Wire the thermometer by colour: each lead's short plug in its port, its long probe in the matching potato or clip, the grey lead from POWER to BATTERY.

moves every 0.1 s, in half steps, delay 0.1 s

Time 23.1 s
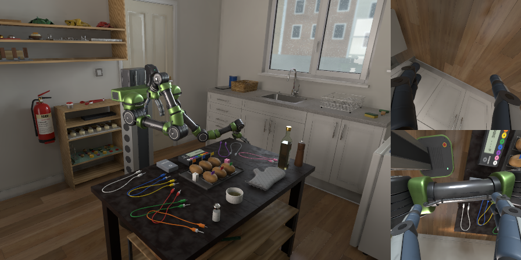C518 R432609665500600500583500445126t500425646i512574647m488574647e473632637 L614725817547588510425533557126t500575645i512426647m488426647e519694790

R496500499 L498498500
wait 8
R498498500t500501500i500499500m500499500
R498494498502500502500t500509500i500491500m500491500 L489498504501500496500
R498488498505498507500t500512500i500488500m500488500 L478502510501498494500
R499480496505498513500t500511500i500489500m500489500 L461506519502498490500
R501470494509496518500t500510499i500490499m500490499 L446510526502496488500
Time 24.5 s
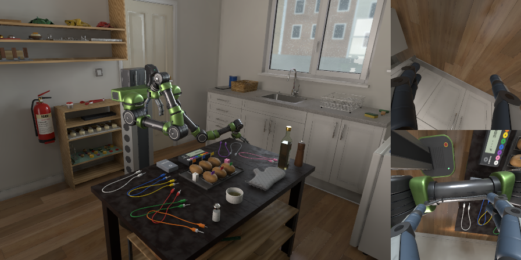C518 R432607664497600501584503445112t500435646i512564647m488564647e473632637 L612725818548587511425535557126t500575645i512426647m488426647e517695790

R504458493511496525500t500511500i500489500m500489500 L423516537505494487500
R506448491514494531500t500511500i500489500m500489500 L404522548505490485500
R509442488517494536500t500512500i500488500m500488500 L393524555505488485500
R509438488519494539500t500511497i500489496m500489496 L388526557505488487500
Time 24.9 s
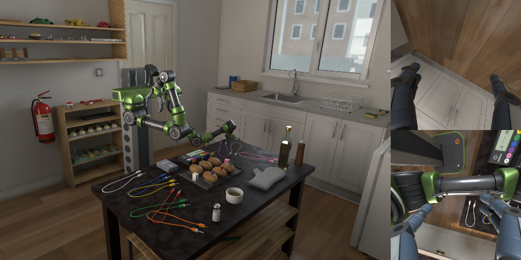C518 R433600663481598508583520448086t500447646i512551647m488551647e474632639 L598728825555582515426539554126t500575645i512426647m488426647e504704791

R509438488519494539500t500511493i500489492m500489492 L386524558504486489500
R509438488519494539500t500512486i500487485m500487485 L386524558504484493500
R508438489519494539500t500512486i500488487m500488487 L386524558503484495500
R509436488519494539500t500511491i500489492m500489492 L386526558503482496500
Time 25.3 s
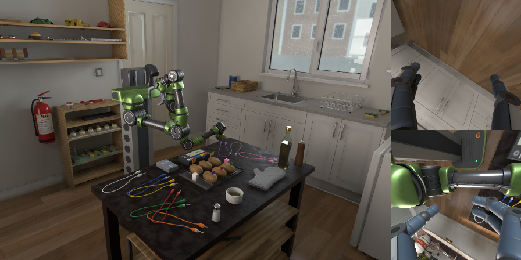C518 R434589662458589517577545455054t500463636i512534636m488534636e476632641 L579733835559578522424543549126t500575645i512426647m488426647e485713790

R509436488518492541500t500502500i500500499m500500499 L386526558505482497500
R509436488518492541500t500510495i500493497m500493497 L389524555505482497500
R508438489518492541500t500504498i500496499m500496499 L402520547504484499500
R508438489517494538500t500501498i500496499m500496499 L423516537502486498500
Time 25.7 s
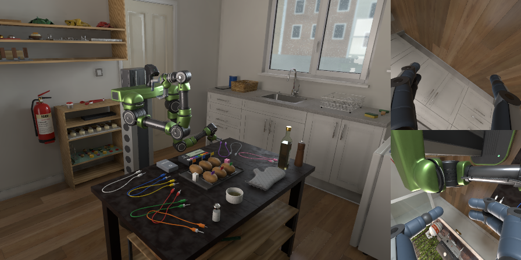C518 R436577660437574524565567465037t500473630i512527630m488527630e477633643 L559737845558576530421544542126t500575645i512426647m488426647e469717788

R508436489519494539500t500504499i500498500m500498500 L452510523
R508436489519494539500t500500501i500500501m500500501 L477504512
R508436489518494541500
R508436489518492541500
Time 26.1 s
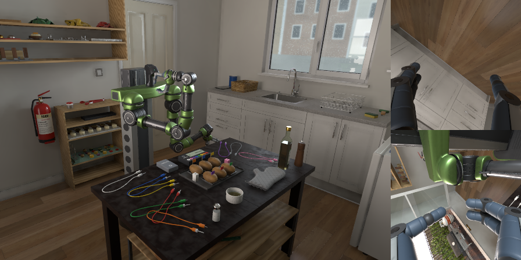C518 R437565658421554529548584475033t500475629i512525631m488525631e477635644 L551739849557576533419544538126t500575645i512426647m488426647e462718785

R508436489518492541500
R508436489518494541500
R507438487518494541500
R507438487518494541500
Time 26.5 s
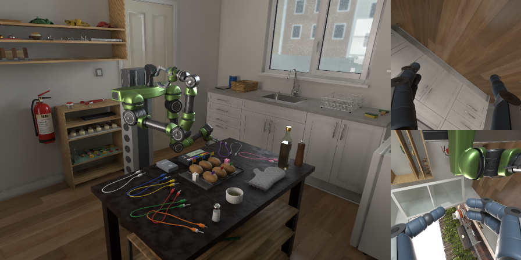C518 R439554656409530530527595486034t500474630i512525631m488525631e478637646 L551739849556576533419544538126t500575645i512426647m488426647e462718785

R507438487519494539500
R508436489519494539500
R506436489519492539500
R506440489519492539500
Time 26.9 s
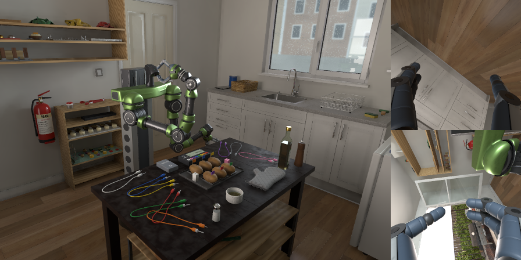C518 R441542654404504528504600498034t500474630i512525631m488525631e478640647 L551739849556576533419544538126t500575645i512426647m488426647e463718785

R506448491515494534500
R504458493513496527500
R501474496507498518500
hold
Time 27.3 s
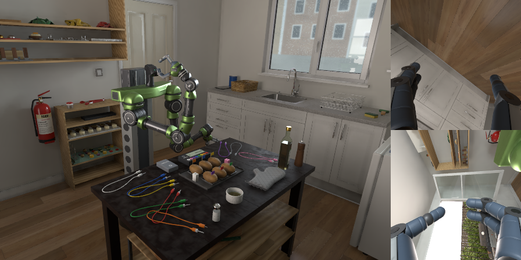C518 R443533652404484524485599507034t500474630i512525631m488525631e478643648 L551739849556576533419544538126t500575645i512426647m488426647e463718785

hold
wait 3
R494498499
R492498498 L498496500
hold
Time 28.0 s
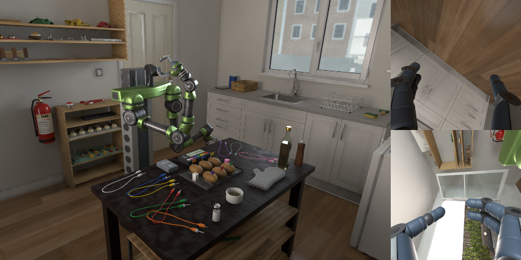C518 R443532652405481524482598507034t500474630i512525631m488525631e477644648 L551739849556576533419544538126t500575645i512426647m488426647e463718785

hold
L498498500
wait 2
R496498501 L498496500
R496492501e500494502 L498490500e502492500
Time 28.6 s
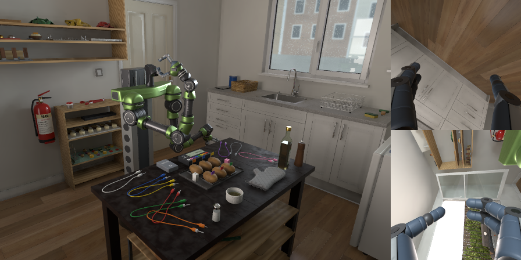C518 R442532652405481524482598507034t500474630i512525631m488525631e477644648 L551739849556576533419544538126t500575645i512426647m488426647e462718785

R496482501e500484502 L498482500e502482500
R496472499e500472500 L498470502e502470500
R496462499e500464500 L498462502e502460500
R496454499e500454500 L498452500e502454500
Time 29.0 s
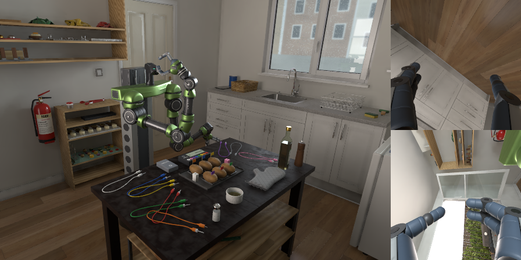C518 R442528652405481524482598507034t500474630i512525631m488525631e477641648 L551735849556576533419544538126t500575645i512426647m488426647e463715785

R498444500e502446500 L498442500e504450501
R498438500e502440500 L498436500e505450503
R496442499e502442500 L498440500e505450503
R496446501e500448500 L500446500e504450501
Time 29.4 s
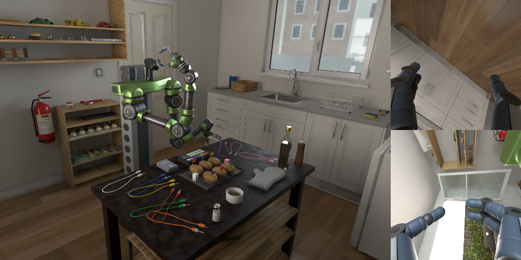C518 R442518652405481524482598507034t500474630i512525631m488525631e478632648 L551726849556576533419544538126t500575645i512426647m488426647e463707786

R496450501e500452500 L500450500e502450500
R496450501e500450500 L498448500e502450500
R496452499e500452500 L498450500e502450500
R496450499e500450500 L498448500e502450500
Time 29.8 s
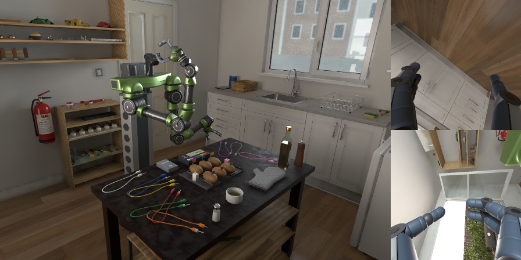C518 R442509652405481524482598507034t500474630i512525631m488525631e478623648 L551717849556576533419544538126t500575645i512426647m488426647e463698786

R496450499e500452500 L498450500e502450500
R496450499e500452500 L498450500e502450500
R496452499e500454500 L498452500e500450500
R496450499e500452500 L498448500e502450500
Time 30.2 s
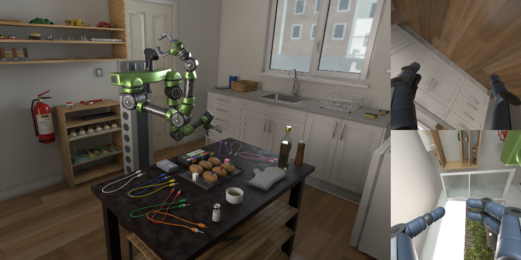C518 R442501652405481524482598507034t500474630i512525631m488525631e478614648 L551708849556576533419544538126t500575645i512426647m488426647e463690786

R496450501e500452500 L498448500e502450500
R496450501e500452500 L498448502e502450500
R496452501e500454500 L498452502e502450500
R496454499e500454500 L498452500e500450500
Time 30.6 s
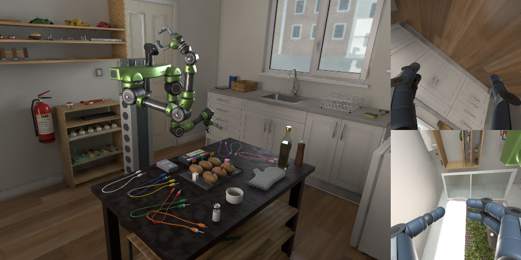C518 R442492652405481524482598507034t500474630i512525631m488525631e478605648 L551699849556576533419544538126t500575645i512426647m488426647e463681786

R496450499e500452500 L498450500e502450500
R496448499e500450500 L498446500e502450500
R494450499e500450500 L498448500e502450500
R496450499e500452500 L498450500e502450500
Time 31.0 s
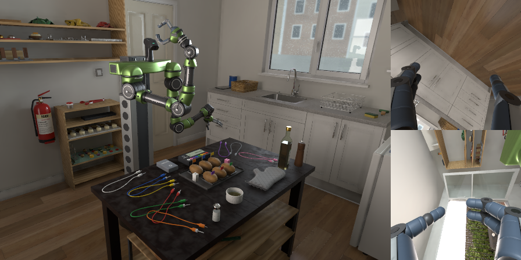C518 R442483652405481524482598507034t500474630i512525631m488525631e478597648 L551691849556576533419544538126t500575645i512426647m488426647e463672786

R496452499e500452500 L498450500e502450500
R496450499e500450500 L498448500e502450500
R496450501e500450500 L498448500e502450500
R496450501e500452500 L498450500e502450500
